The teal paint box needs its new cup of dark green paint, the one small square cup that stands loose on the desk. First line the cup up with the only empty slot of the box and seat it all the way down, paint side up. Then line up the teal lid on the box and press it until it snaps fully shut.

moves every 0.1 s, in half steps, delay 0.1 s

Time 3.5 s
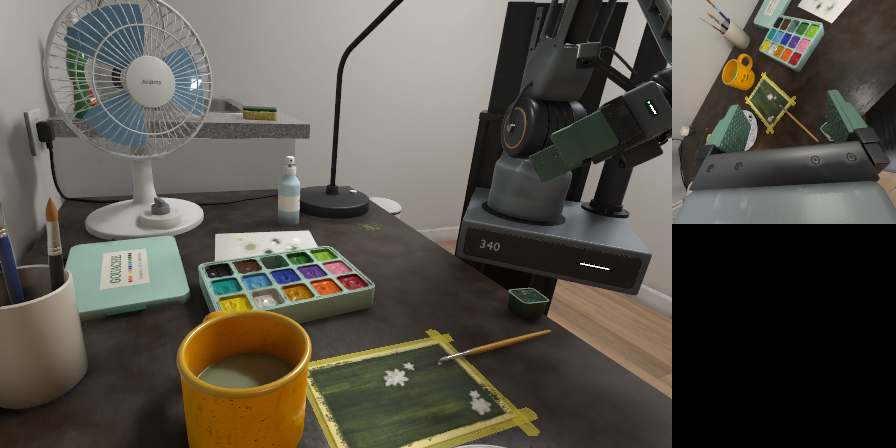C521 R562520370414552503527539588094e599442434

hold
R500500500496502495500
R503498501490502489500
R504496505480506477500
R505496509472510467500
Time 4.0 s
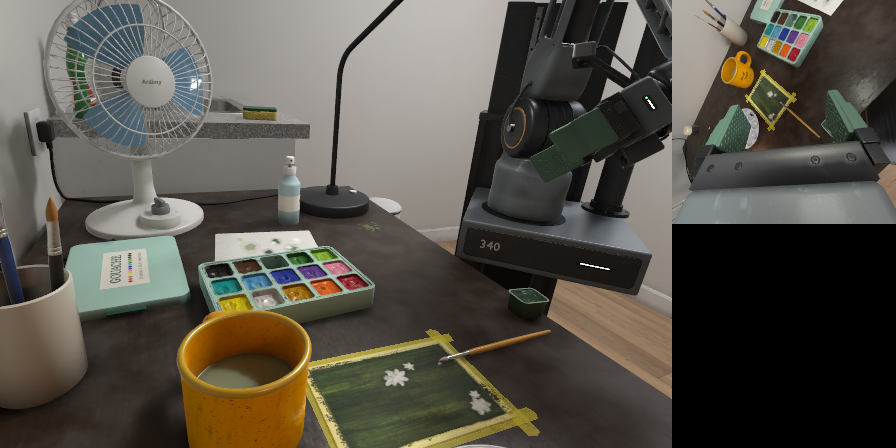C521 R563520370418557501530542586094e599441436

R507494508468514460500
R509492508464518455468
R509492508465520452500
R509492508467520452500
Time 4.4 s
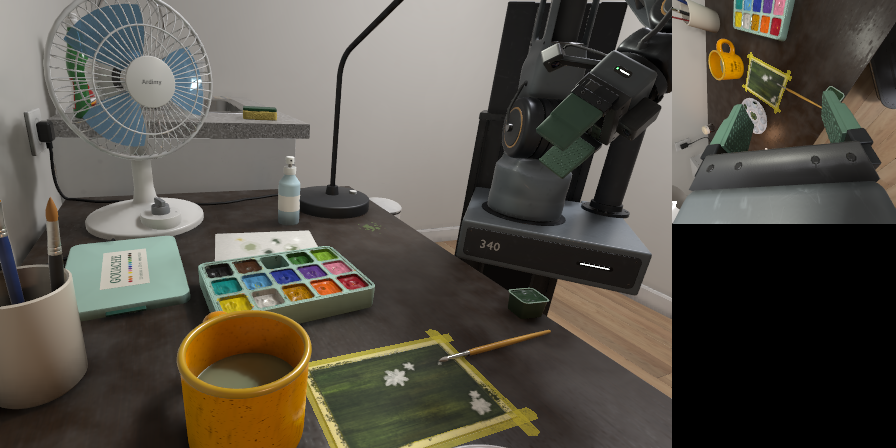C521 R564519372439579493554548569081e598441449

R511490507471520451500
R511490507473522450500
R511488507475524449500
R511488507477524449500
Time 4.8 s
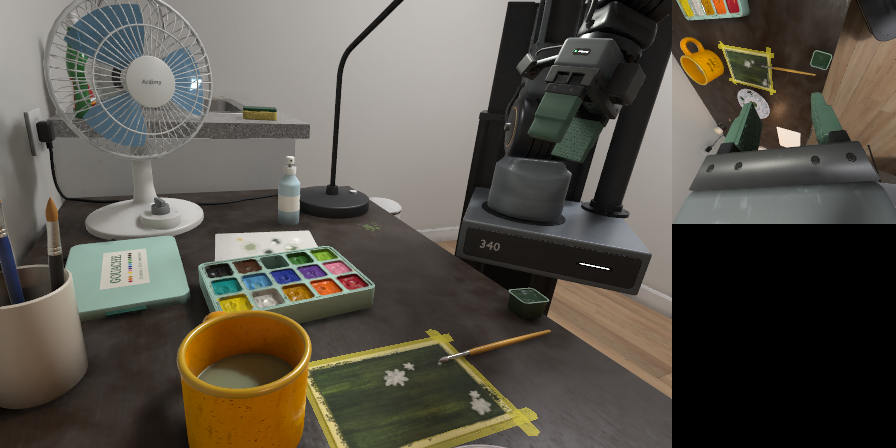C521 R566517374469593481579536549062e601442459

R511488509481524449500
R511490507484524453500
R508490506489518459500
R506492504492512471500
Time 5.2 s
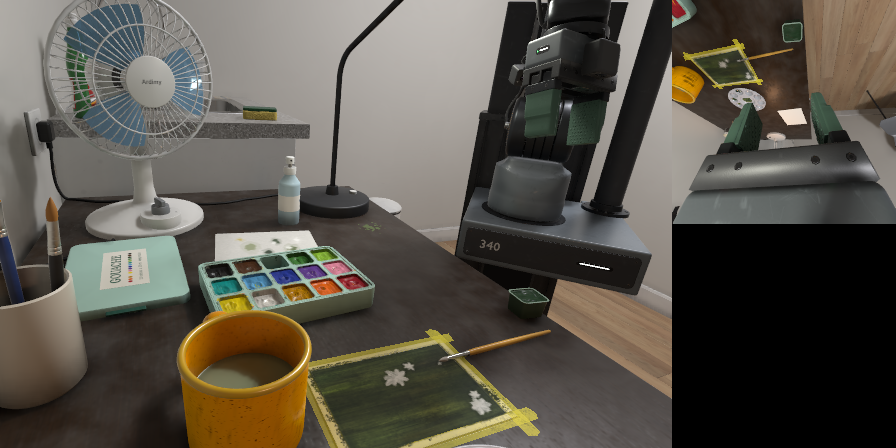C521 R569515375500596471595510531062e606443462

R504496501494508483500
hold
R500500500
hold
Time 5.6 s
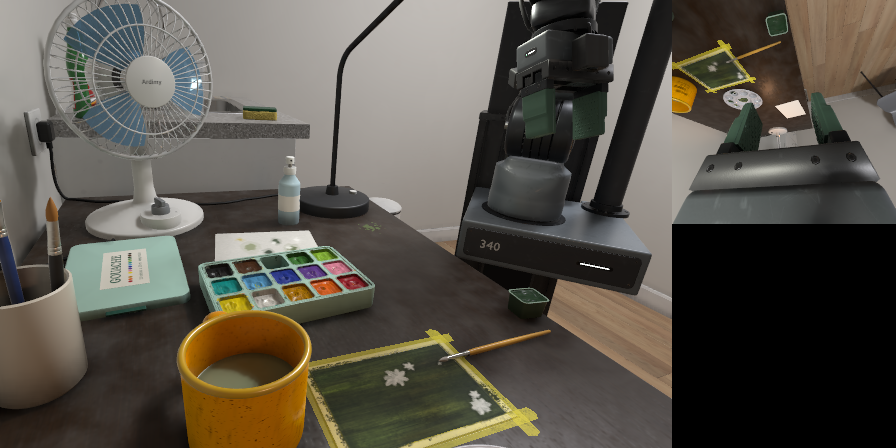C521 R569514376509594468596500526062e607443461

hold
R500504500
R500512500e499512498
R500526500e500528500
R500538500e500540500
R500546500e499542498
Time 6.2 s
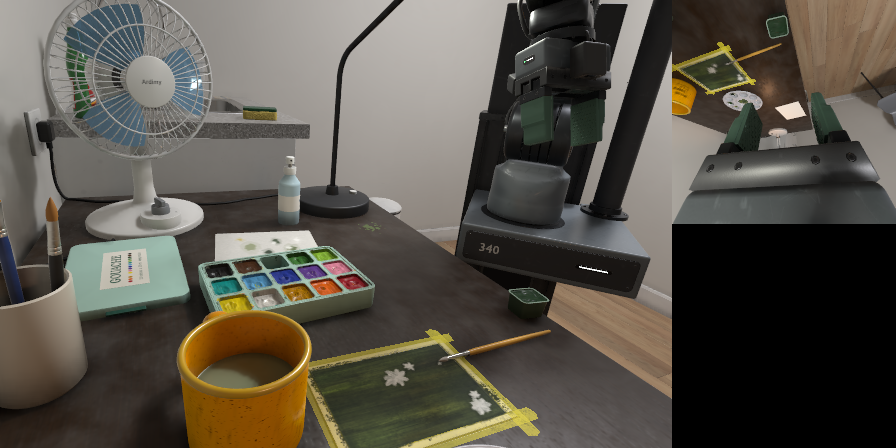C521 R569517376509594468596500526062e607445461

R500552500e497540497
R500548500e499540496
R500542500e499540498
R500536500e500540500
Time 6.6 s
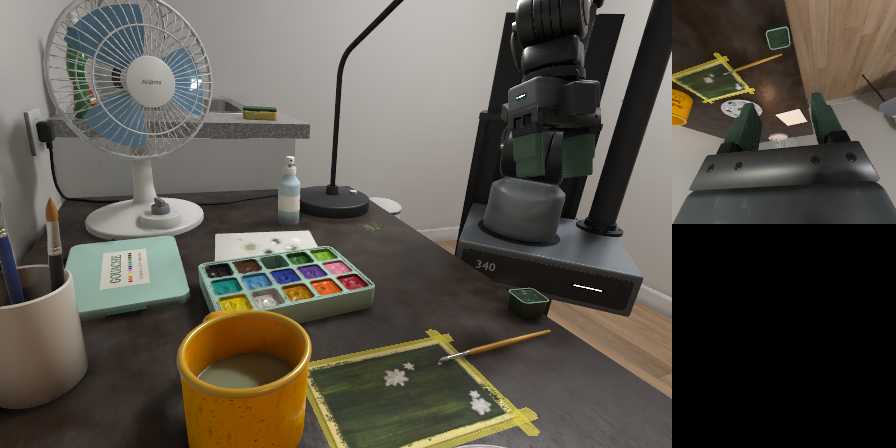C521 R569528376509594468596500526062e607454460

R500538500e500540500
R500540500e500540500
R500538500e500540500
R500538500e500540500
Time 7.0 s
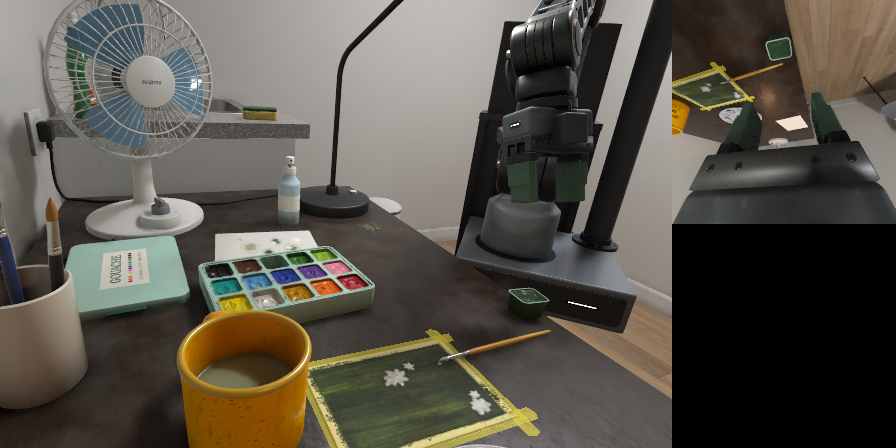C521 R569536376509594468596500526062e607463460

R500538500e500540500
R501540502e500540500
R501540502e500540500
R500538500e499540498
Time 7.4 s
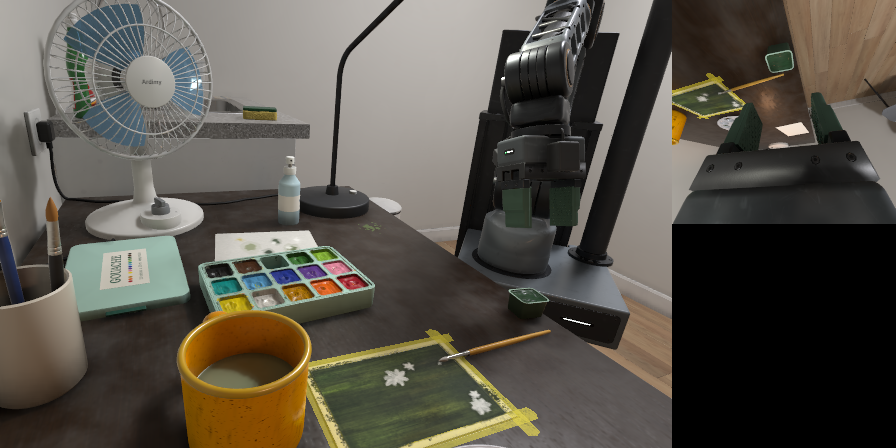C521 R569545376509594468596500526062e607472460

R499538498e499540498
R500534500e500542500
R500522500e501538504
hold
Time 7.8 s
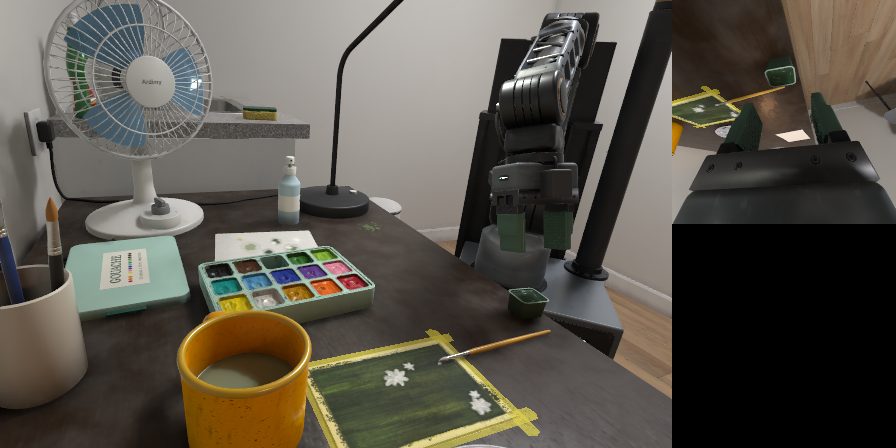C521 R569553376509594468596500526062e607480460

hold
hold
hold
hold
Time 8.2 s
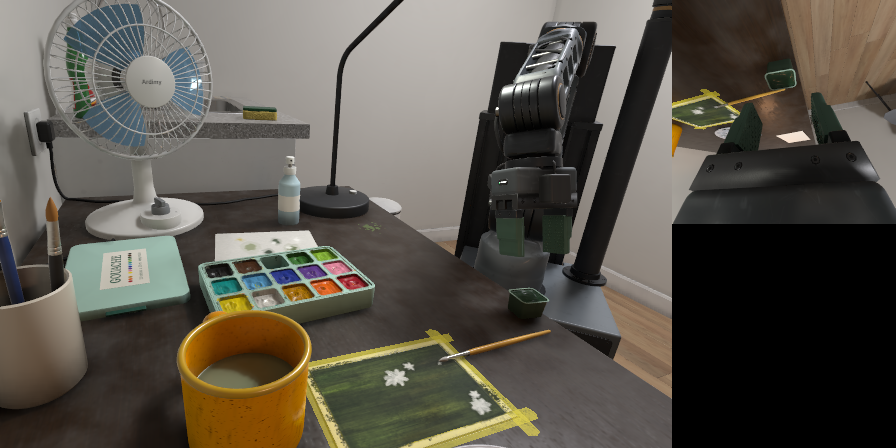C521 R569554376509594468596500526062e607483461

R499514498
R500528494502500499500
R502540487
R503548484500500500493
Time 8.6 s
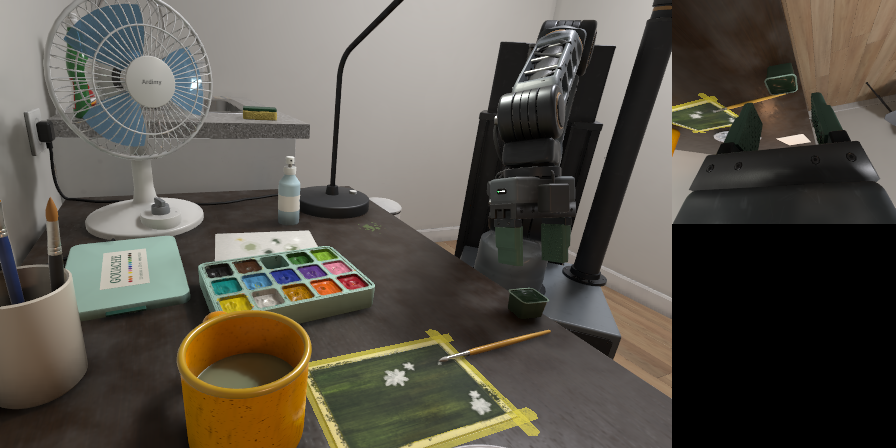C521 R569558375509595469596500526062e606482459

R502544487
R501534489
R501528491
R502522493
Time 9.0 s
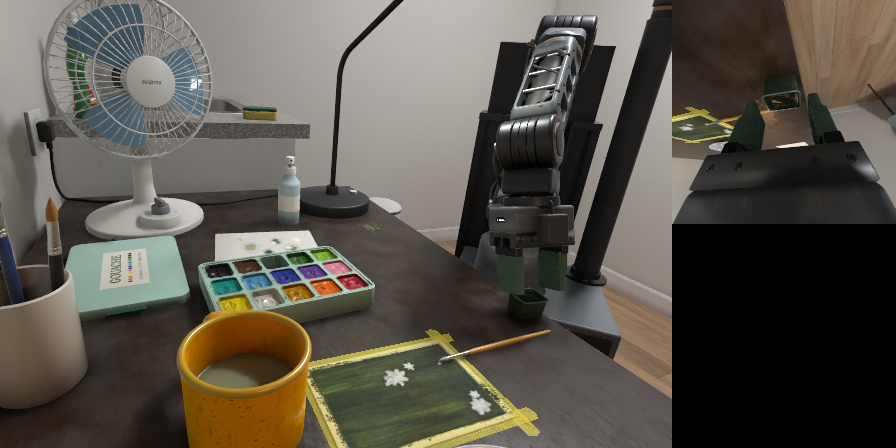C521 R570566372509594468596500526055e603481454

R501512497
hold
hold
R500500500500500500494
hold
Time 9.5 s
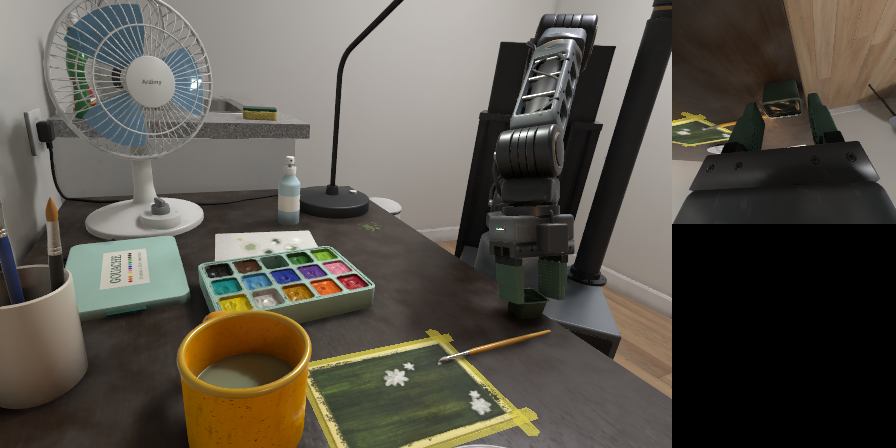C521 R570568371509594468596500526055e601481452

hold
R500500500500500500494
hold
R500500500500500500494
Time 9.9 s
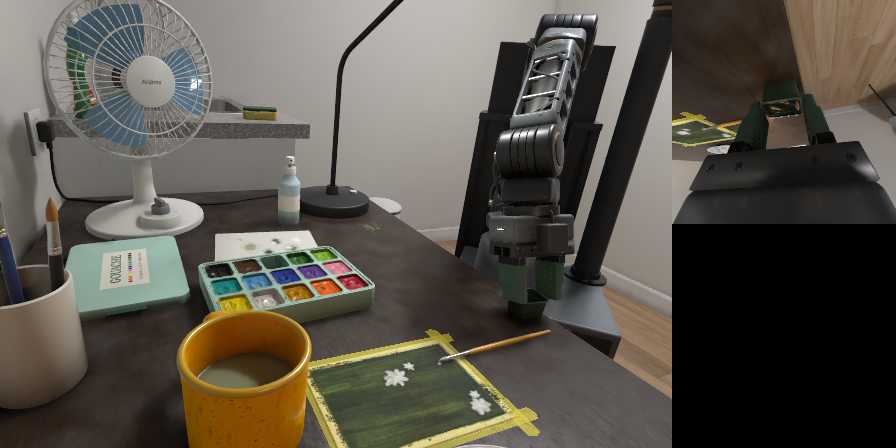C521 R570568371509594468596500526045e601481452

hold
R500500500502500499494
hold
R500500500500500500494
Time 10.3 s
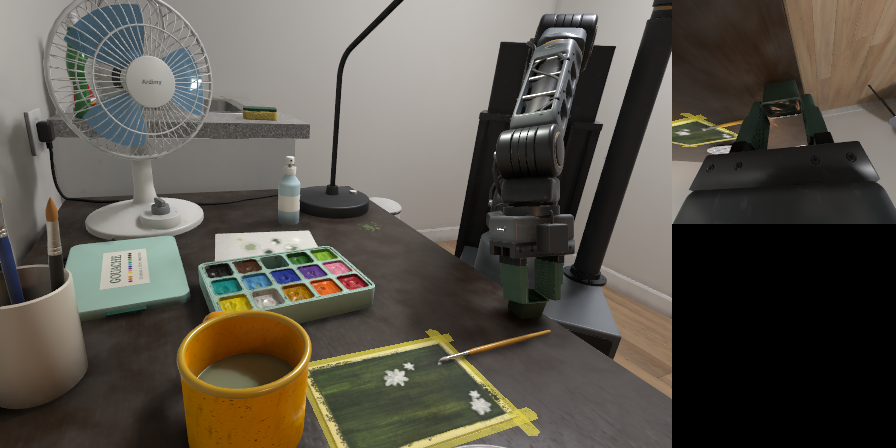C521 R570568371509595469596499526042e601481452

R500498500
R500482500
R497464499
R487442500500504500500
R473432502502508499500
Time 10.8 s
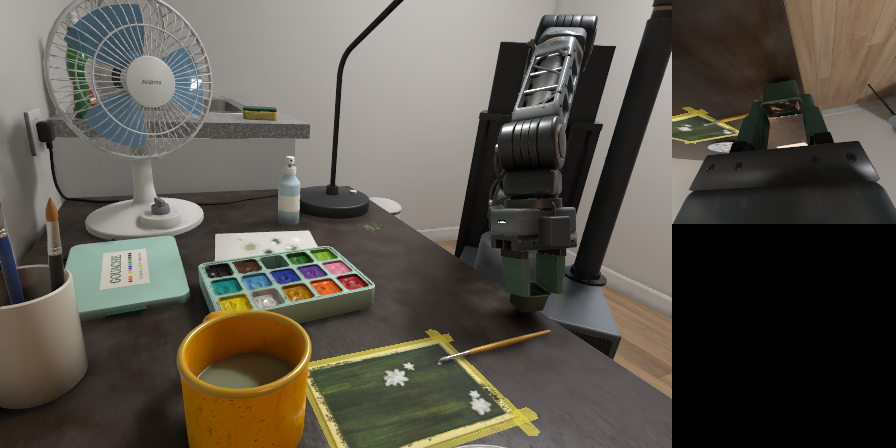C521 R570565371509595469597500526042e602481454

R452450507504518499500
R434476509506530500500
R422494511506536500500
R416500513506536500500
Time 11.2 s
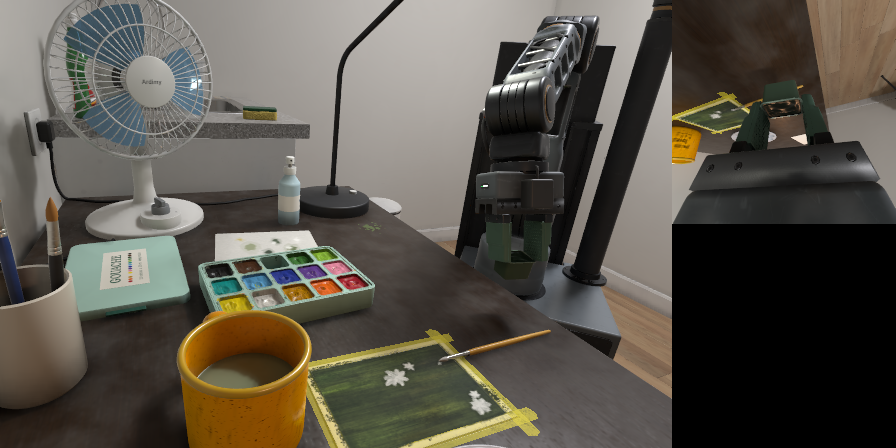C521 R560554372505595470599498513042e603481454

R414502514504536501500
R414500514504536501500
R414500514503536501500
R415502511503538503500
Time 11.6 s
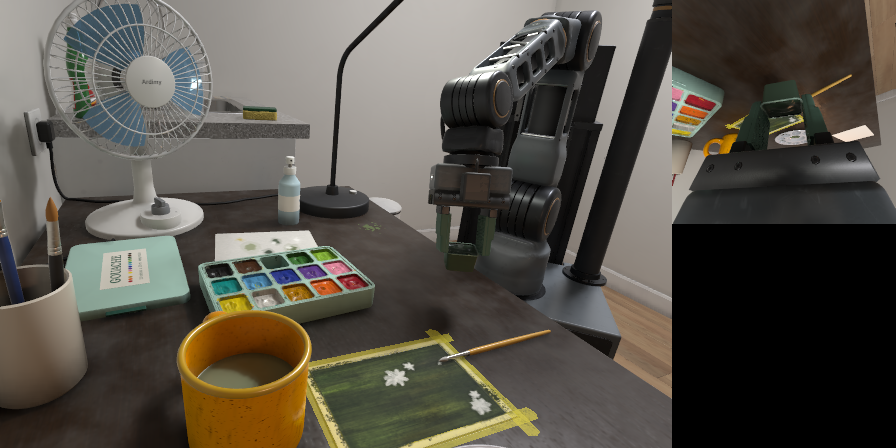C521 R542554375498596473599498486042e599481447

R413500512503538503500
R415500511501536502500
R416500513501536502500
R414500514499536504500
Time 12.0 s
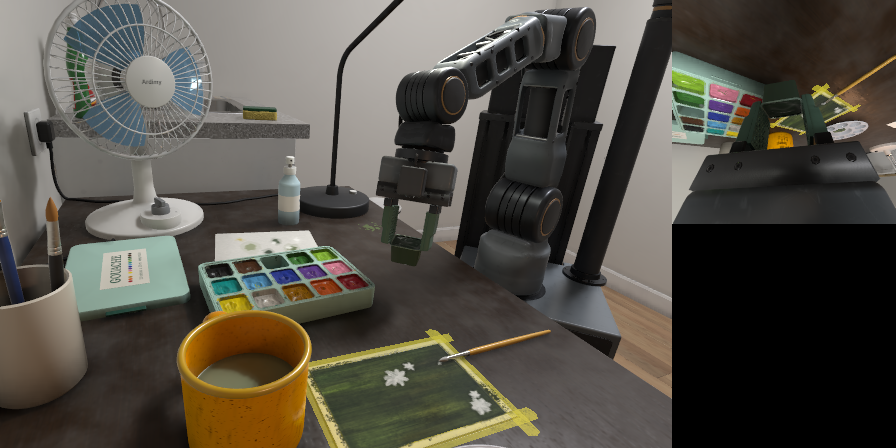C521 R524554378490597477591499459042e591481440

R414500514499536504500
R413500512499536503500
R415502511497536503500
R416500513497536505500
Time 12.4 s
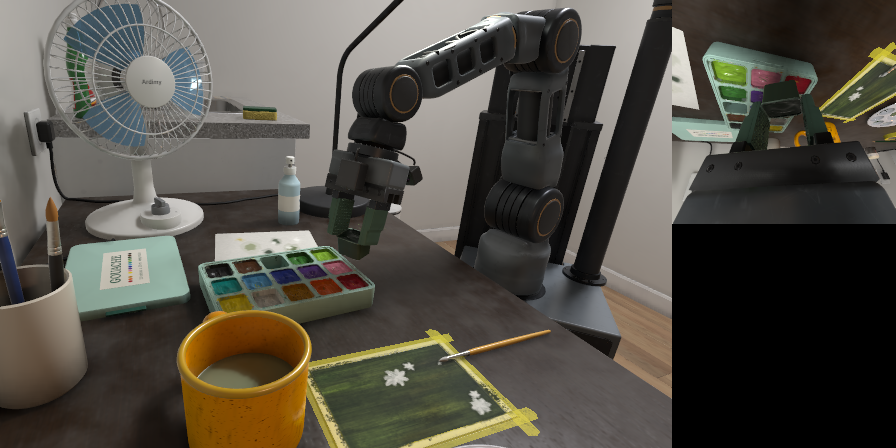C521 R505554381483596480577501436042e582483435

R416500513497536505500
R417500511495536504500
R428504511495532504500
R444508508496526506500
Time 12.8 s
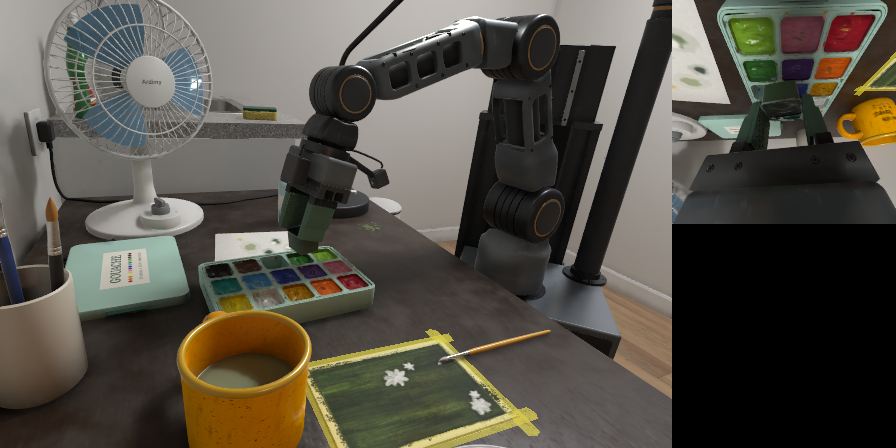C521 R487554384475595483557500418042e571487431

R464518506497516503500
R484524501
R494518500
hold
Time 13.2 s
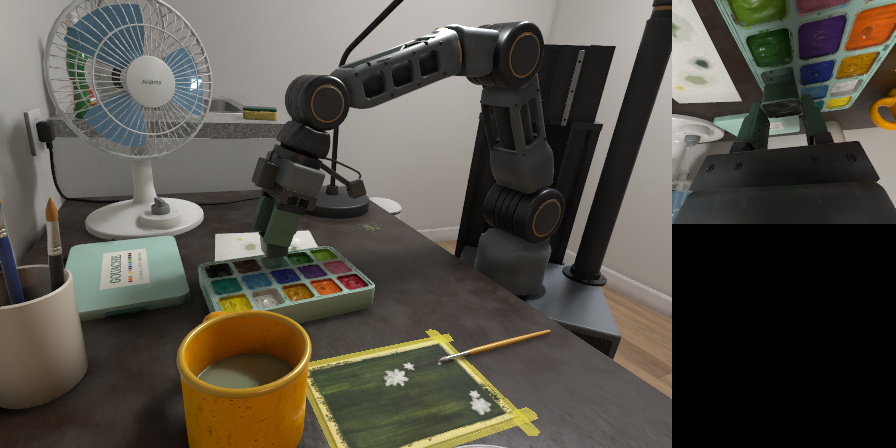C521 R478557385471595484546499411042e566489429

hold
hold
hold
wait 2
R503508503
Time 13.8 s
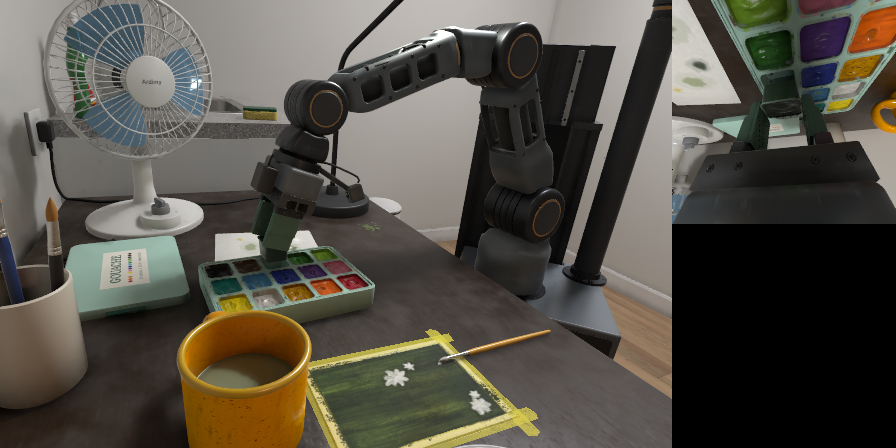C521 R478558385471595484546499411042e565490429

R506516504
R503518503
R500518500
R500520500
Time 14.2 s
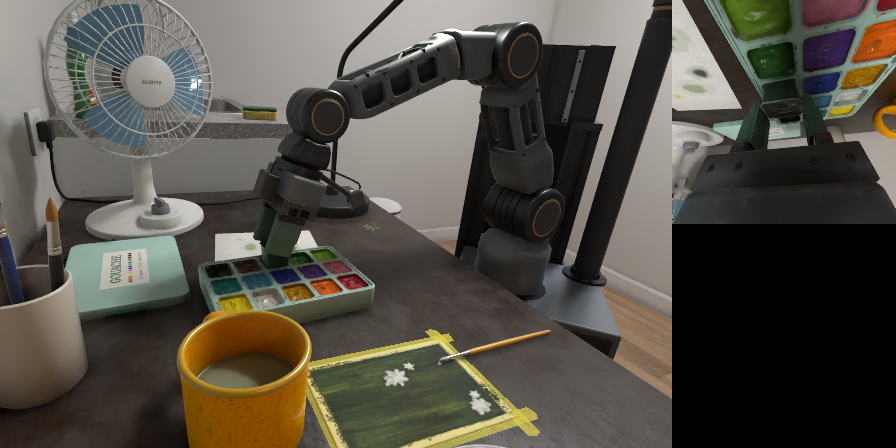C521 R478561385471595484546499411042e565490429

R500518500
R500510500
hold
hold
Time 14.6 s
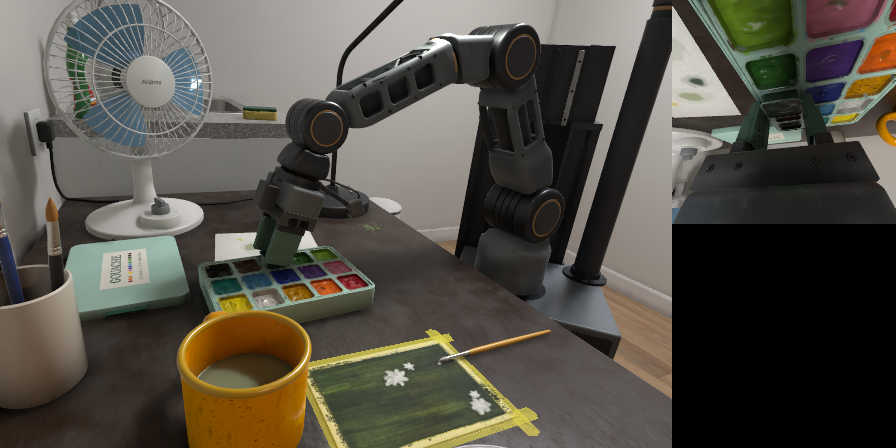C521 R478565385471595484546499411042e564490429

hold
hold
R500500500500502500511
hold
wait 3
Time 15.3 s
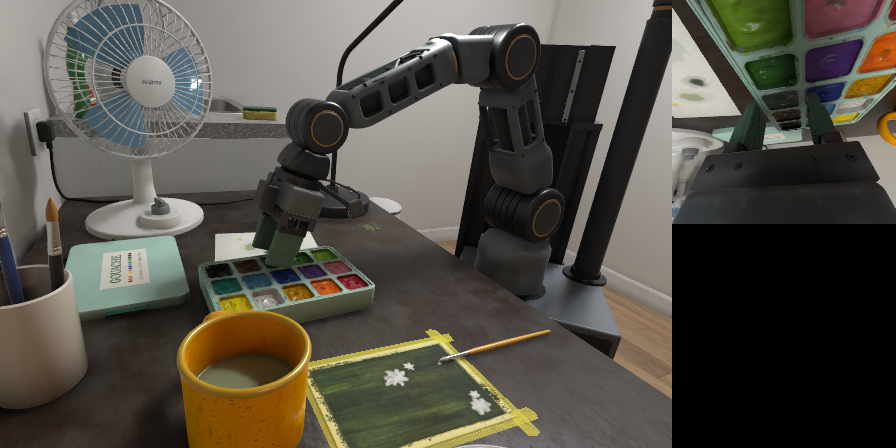C521 R478565385471595485545499411053e564490429

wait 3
R496484499
R491470497503496501477
R488474496508480504500
R485486494513462506500
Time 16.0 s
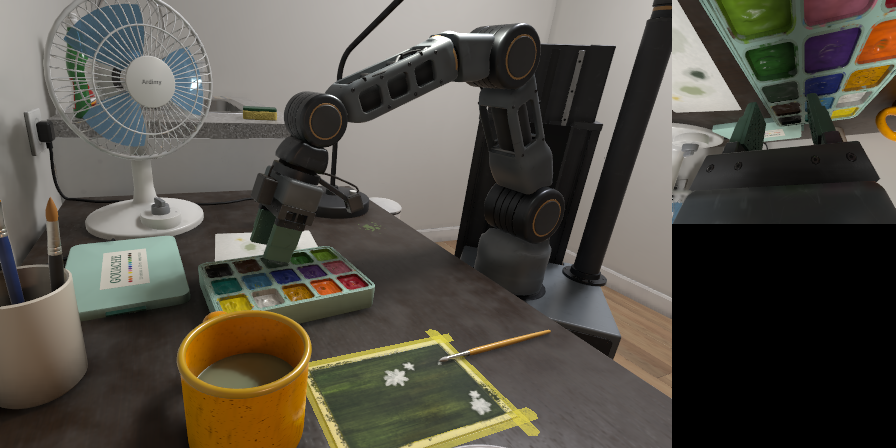C521 R477561385471595485546500411053e564490429

R484494495517452507500
R481498494518448509500
R479500492518446509500
R477500493518446509500
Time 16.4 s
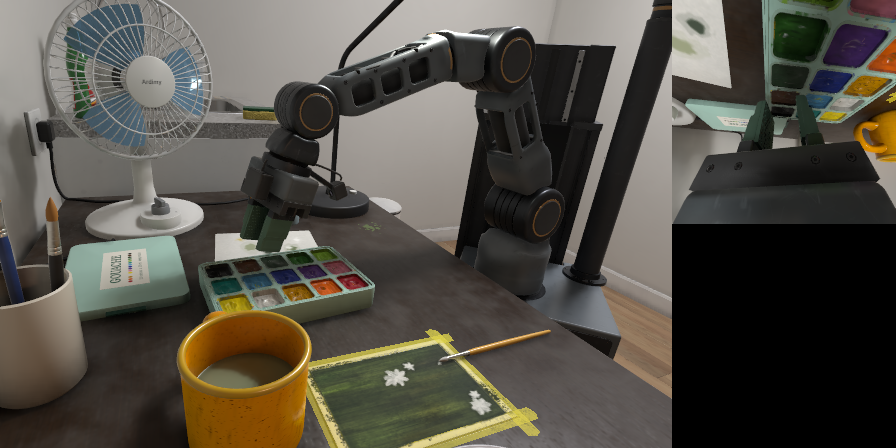C521 R474559384471595486572512432030e562492427

R474502492518448509500
R476502491520448508500
R476502491520446508500
R476500491518446509500
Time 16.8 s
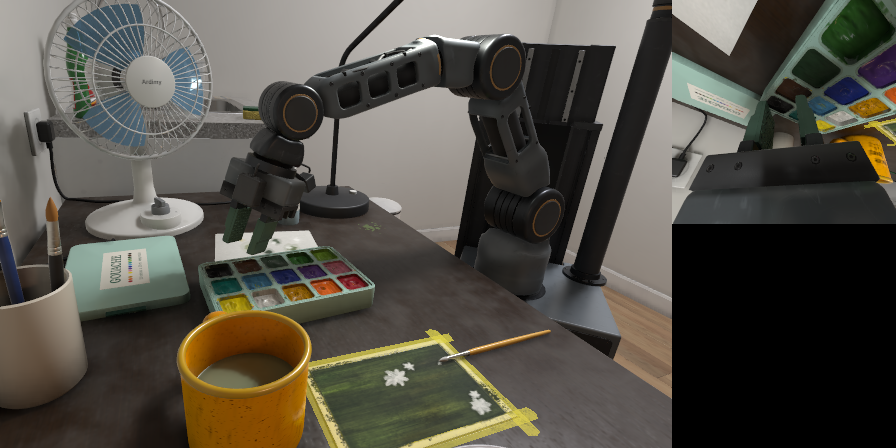C521 R469560382470595488592524468030e558495425

R475502494518448509500
R477502493520448508500
R476502491520448508500
R476500491520446508500
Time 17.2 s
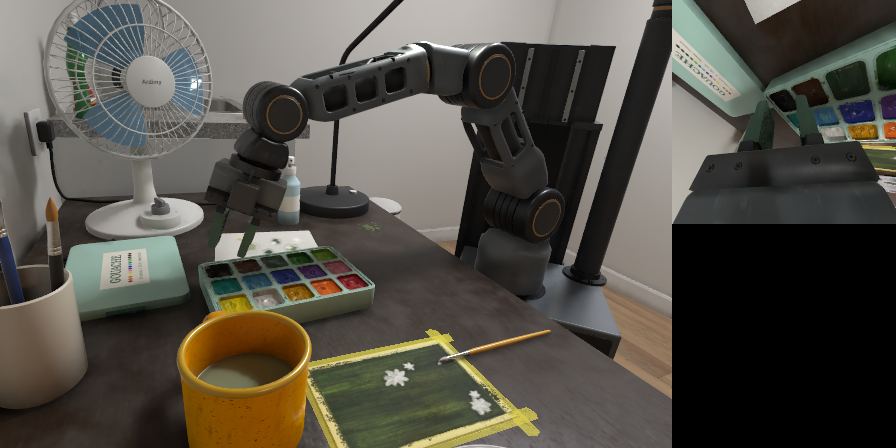C521 R463560381469595489594532510030e553499423

R477502493519446506500
R476502491519448506500
R474502492519448506500
R476500491519446506500
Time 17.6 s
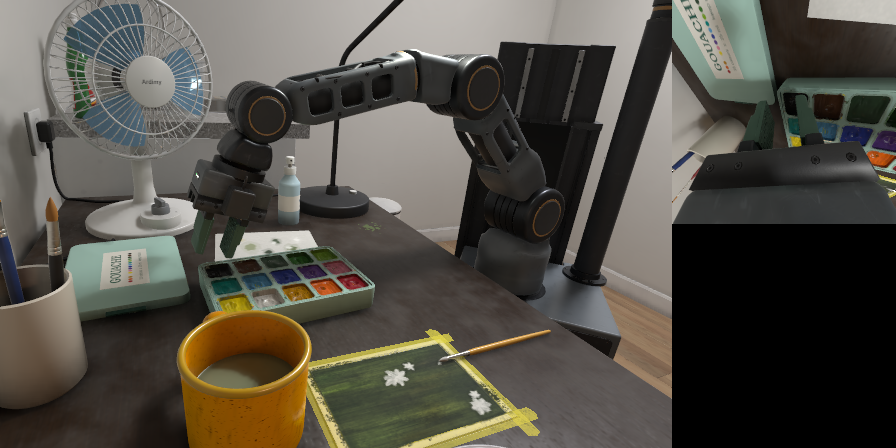C521 R458560379469594490580532550030e549503421

R477500493519446506500
R476502491519448506500
R474502492519448506500
R476502491519446506500
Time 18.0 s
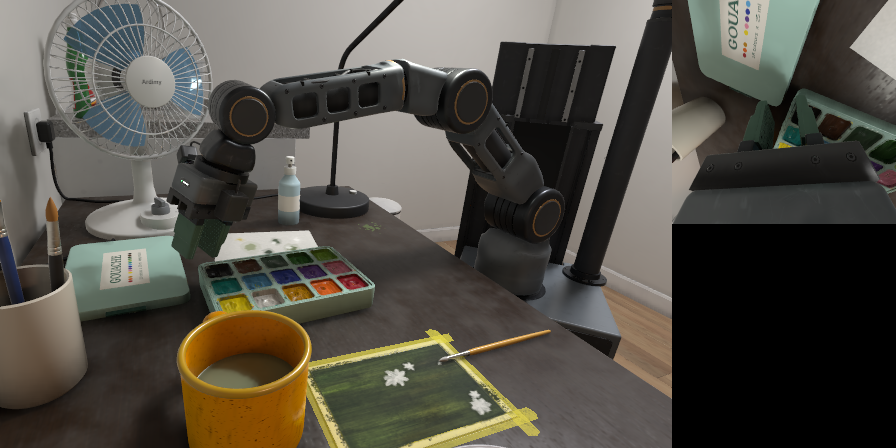C521 R453560377468594491552525581030e544508418

R477500493519446506500
R477502493521448506500
R477504493521448506500
R478506490519450506500
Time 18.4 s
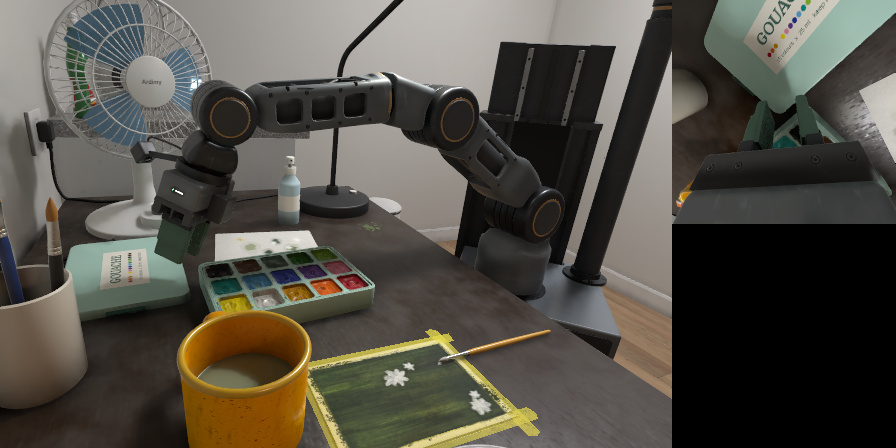C521 R448561375467594493515513598030e540515416

R479510492516458505500
R481516494511468503500
R485526494507482502500
R488528496
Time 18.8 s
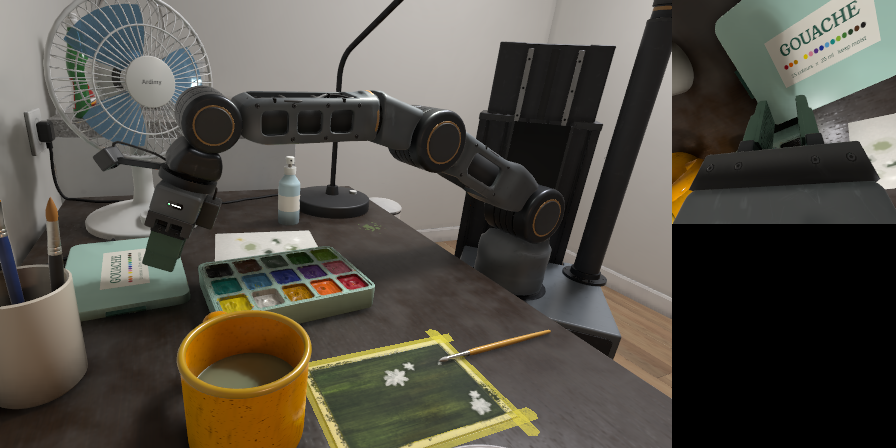C521 R443563374467594494483500599030e535524414

R492518496
R497506499
hold
hold
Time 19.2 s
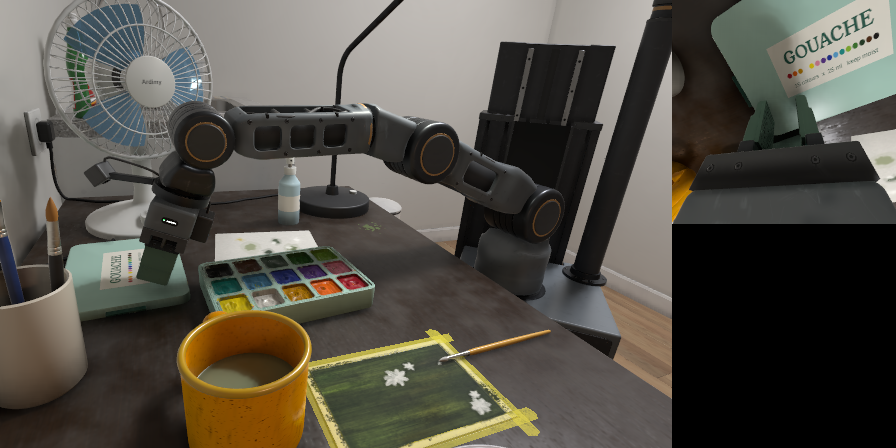C521 R442567373466594494481499598030e534527413

R500512500
R499522498
R504522494499500498500
R510516486
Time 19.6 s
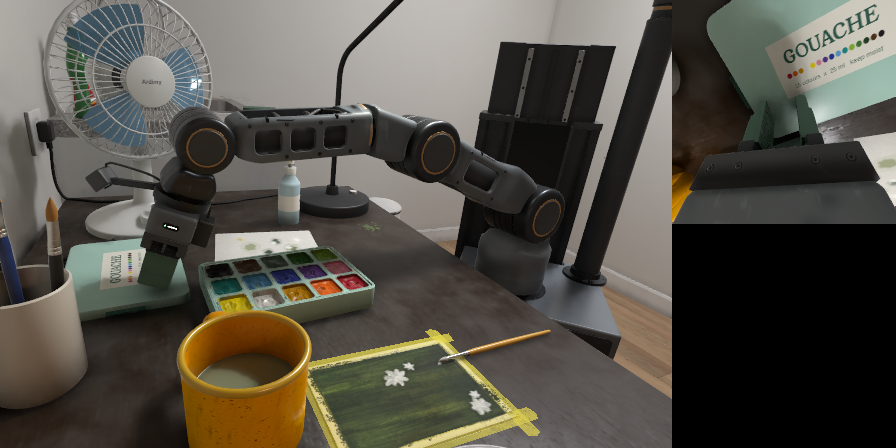C521 R441569373466594494481499598030e534527413

R521516474
R528514463501500496500
R527512466
R519508475
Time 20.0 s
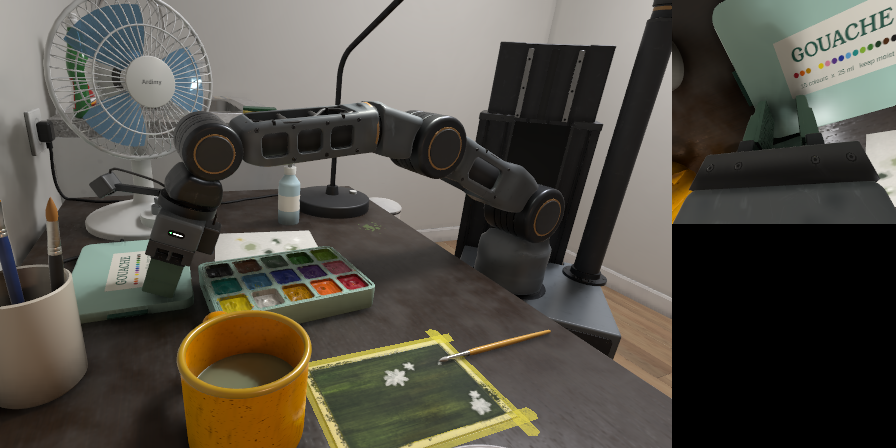C521 R445570369467594494481500598030e536525412

R513500481
R506490492500500500540
R490478516501502502540
R478472535499502503540
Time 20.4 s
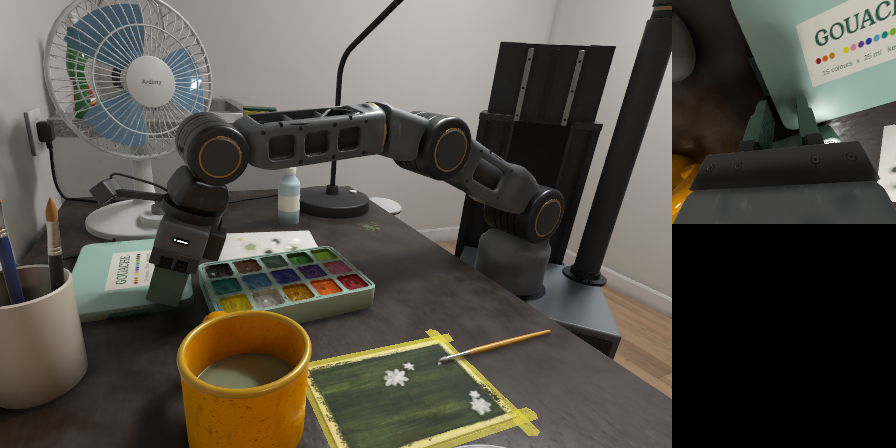C521 R448569365468594494481499598030e537524410

R463484559499504503540
R452494579498506507540
R446498585498506507540
R450498578500506506540
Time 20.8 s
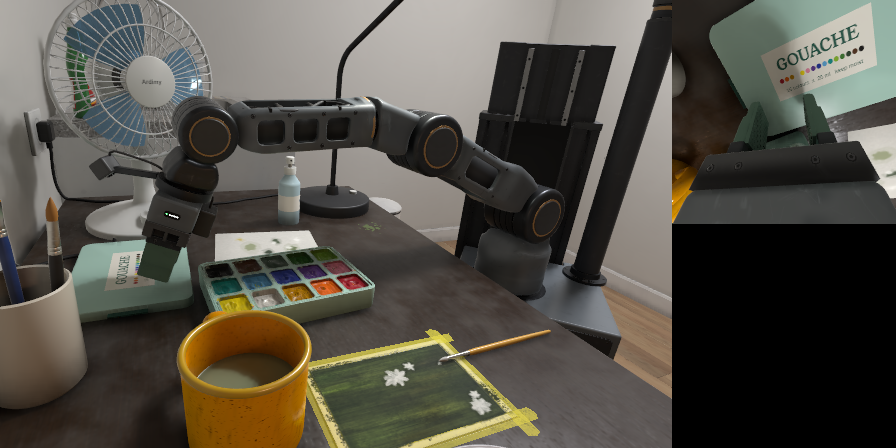C521 R440566377465593494484500599050e535524415

R463506554499504504534
R477510533
R490508514
hold
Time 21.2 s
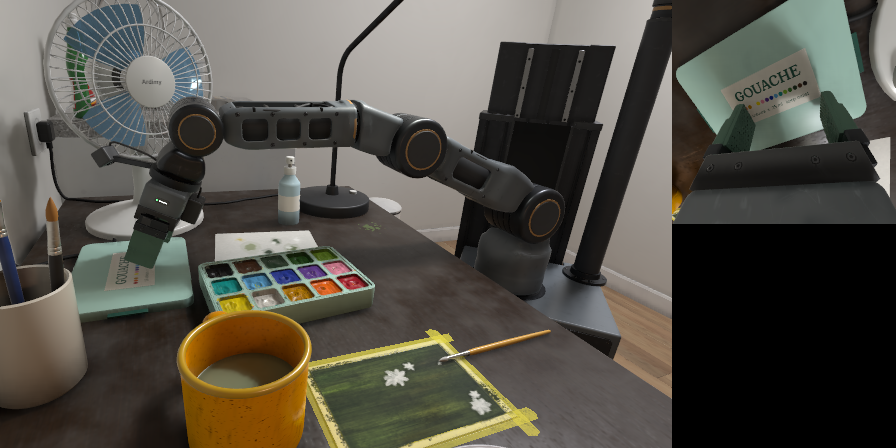C521 R432566389462592495486500599086e531527421

R500498500501500502500
hold
hold
R504496482501498502460
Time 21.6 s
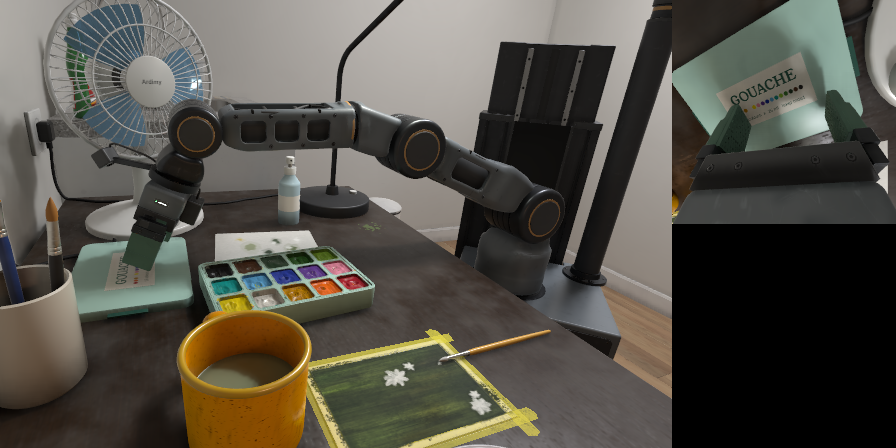C521 R432567390461592495487500599093e531527421

R508494461500494506460
R513492437500490513460
R517492418501486516500
R520496407502484518460
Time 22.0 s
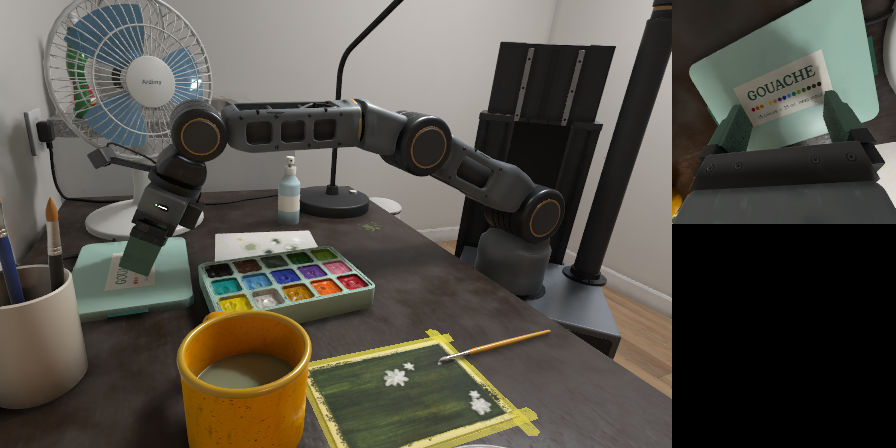C521 R433566382457590493483499598085e533525418

R518500408502484518460
R517506412501486516460
R518510420501488516460
R513510439500490513465
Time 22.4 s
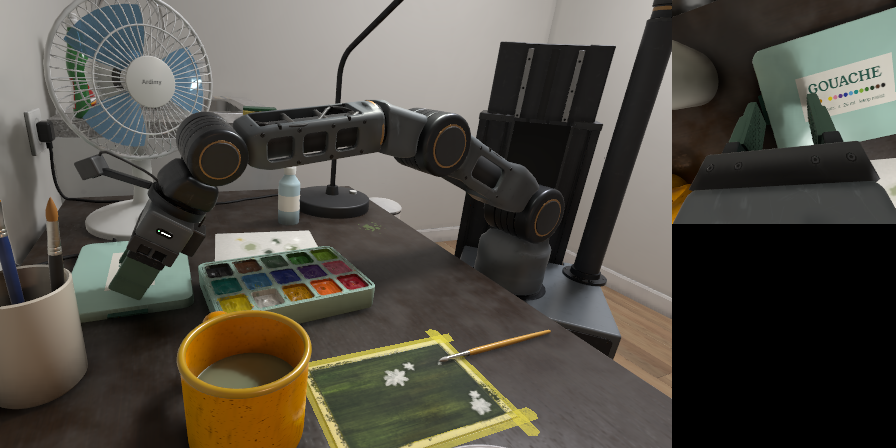C521 R437566362446584489472494596049e537524410

R510506459501492508500
R504504480
hold
hold
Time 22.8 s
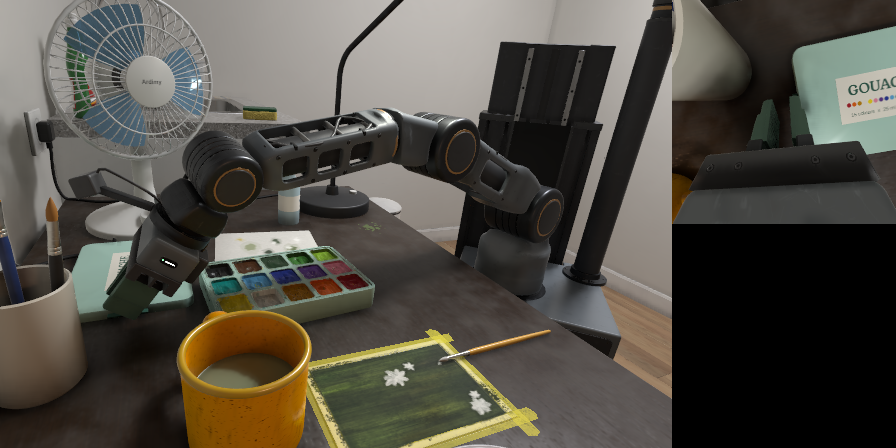C521 R440567353441580487467492594014e539525406

hold
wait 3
R499508503
R495514504
R495516504
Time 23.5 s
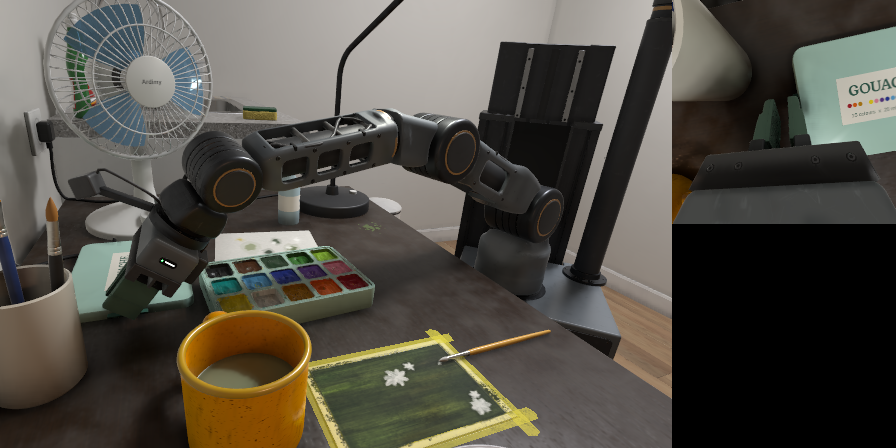C521 R439568353442580486467492594014e539525406

R499512503
R501510502
R500510500
R500510500
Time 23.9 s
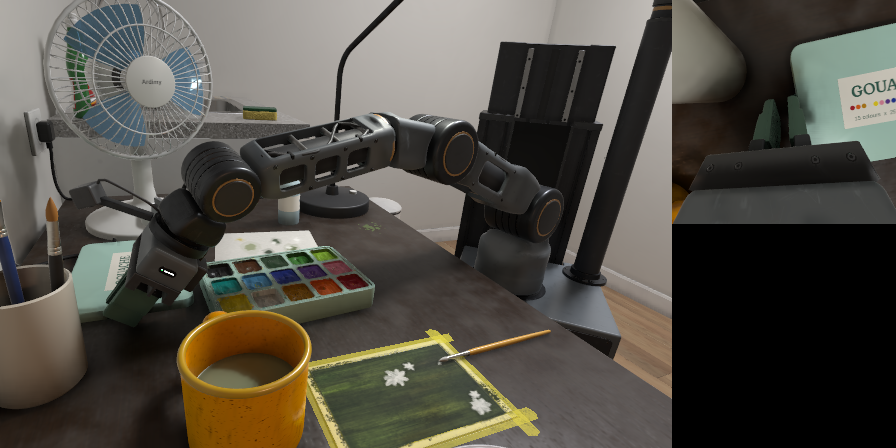C521 R439570353441580486467492594014e539525406

R500508500500500500500
R500508500
hold
hold
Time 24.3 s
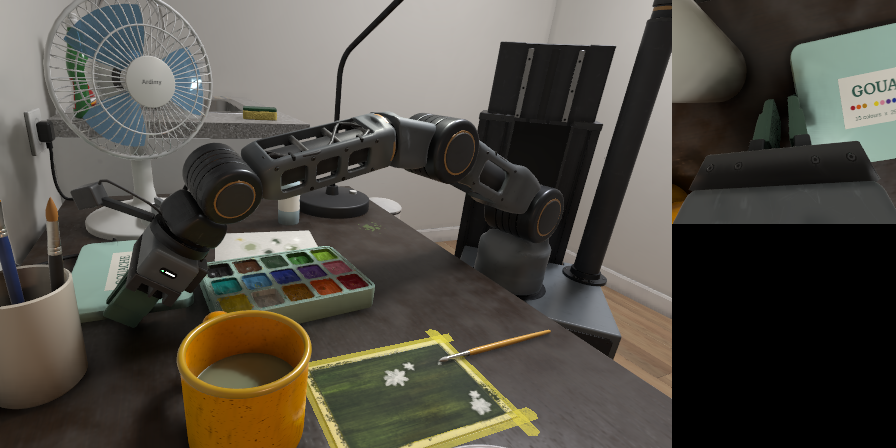C521 R439571353441579486467492594014e539525406

R499510498
R501514497
R503514495
R504514492
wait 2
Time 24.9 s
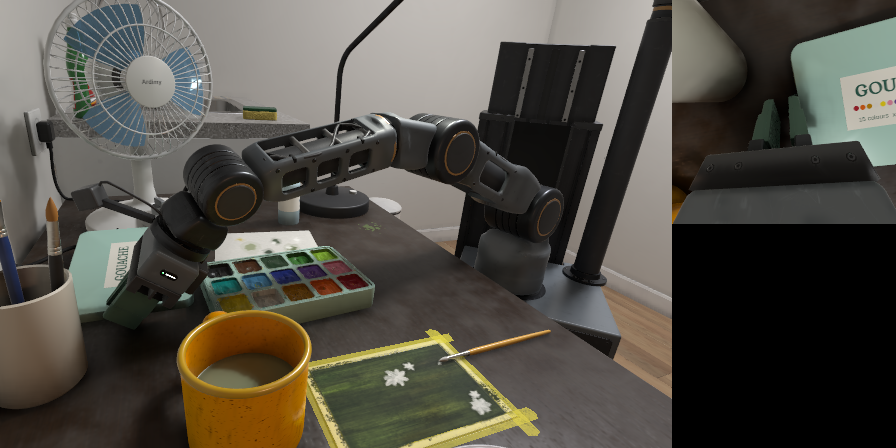C521 R439571353440579486467491594015e539525406

hold
R501512496
hold
hold
